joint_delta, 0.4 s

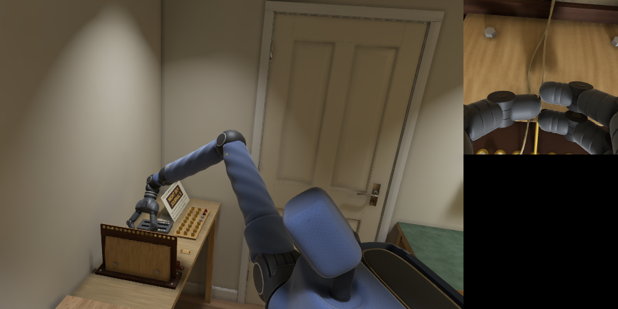R joints -1 116 -56 75 7 76 -34, 453 -921 174, 29 63 -72, -91 41 0, 0, tips 0 -11 159, 15 8 160, -15 8 160. Torso joints 645. Base. Camera 442 475 1073, -26 -91 -33, -97 25 7

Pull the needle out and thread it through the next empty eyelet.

R541488493485496538514500t500503498i500498499m500497498 B500500500
